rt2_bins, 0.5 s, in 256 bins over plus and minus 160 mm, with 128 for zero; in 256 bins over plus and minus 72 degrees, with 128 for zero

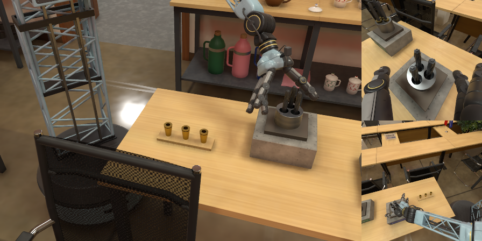R 881 453 175, 75 -14 -64, -23 -97 -6, 152, tips 0 -92 176, 30 125 157, 0 91 178, -30 125 157. Camera 1477 -340 822, -67 42 -61, 54 84 -1

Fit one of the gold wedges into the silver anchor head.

0 90 97 133 127 127 134 30 128 139 128 128 128 128 128 117 128 128 128 128
